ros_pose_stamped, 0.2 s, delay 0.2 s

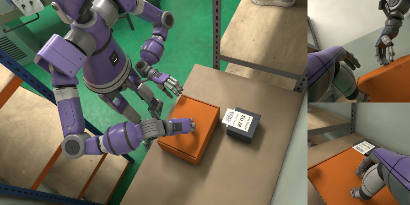R 441 -118 132, -18 38 -90, 90 43 0, 33, tips 15 21 124, 21 70 125, 4 69 125, -13 70 121. L 336 -4 126, 78 -26 -57, -59 3 -81, 67, tips 15 -6 125, 21 -87 126, 4 -89 125, -13 -88 121. Base. Camera 710 -433 1063, -41 32 -85, 85 47 -23
right_pose: {position: {x: 0.4410, y: -0.1182, z: 0.1319}, orientation: {x: -0.522, y: -0.824, z: -0.116, w: 0.185}}
right_gripper: {position: 0.0333}
right_thumb: {thumb_x: 0.0150, thumb_y: 0.0211, thumb_z: 0.1245}
right_index: {index_x: 0.0209, index_y: 0.0695, index_z: 0.1252}
right_middle: {middle_x: 0.0036, middle_y: 0.0692, middle_z: 0.1254}
right_ring: {ring_x: -0.0127, ring_y: 0.0703, ring_z: 0.1215}
left_pose: {position: {x: 0.3361, y: -0.0039, z: 0.1260}, orientation: {x: -0.572, y: 0.678, z: -0.395, w: 0.239}}
left_gripper: {position: 0.0669}
left_thumb: {thumb_x: 0.0149, thumb_y: -0.0062, thumb_z: 0.1247}
left_index: {index_x: 0.0210, index_y: -0.0870, index_z: 0.1258}
left_middle: {middle_x: 0.0040, middle_y: -0.0892, middle_z: 0.1252}
left_ring: {ring_x: -0.0126, ring_y: -0.0878, ring_z: 0.1214}
base: {forward: 0.0000, left: 0.0000, turn_left: 0.000}

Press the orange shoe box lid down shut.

right_pose: {position: {x: 0.4411, y: -0.1179, z: 0.1283}, orientation: {x: -0.522, y: -0.824, z: -0.117, w: 0.185}}
right_gripper: {position: 0.0304}
right_thumb: {thumb_x: 0.0150, thumb_y: 0.0241, thumb_z: 0.1245}
right_index: {index_x: 0.0211, index_y: 0.0697, index_z: 0.1256}
right_middle: {middle_x: 0.0036, middle_y: 0.0691, middle_z: 0.1250}
right_ring: {ring_x: -0.0128, ring_y: 0.0701, ring_z: 0.1216}
left_pose: {position: {x: 0.3756, y: 0.0604, z: 0.1292}, orientation: {x: -0.635, y: 0.712, z: -0.287, w: 0.088}}
left_gripper: {position: 0.0660}
left_thumb: {thumb_x: 0.0149, thumb_y: -0.0063, thumb_z: 0.1247}
left_index: {index_x: 0.0211, index_y: -0.0878, index_z: 0.1255}
left_middle: {middle_x: 0.0036, middle_y: -0.0871, middle_z: 0.1252}
left_ring: {ring_x: -0.0125, ring_y: -0.0873, ring_z: 0.1213}
base: {forward: -0.0001, left: -0.0001, turn_left: 0.000}
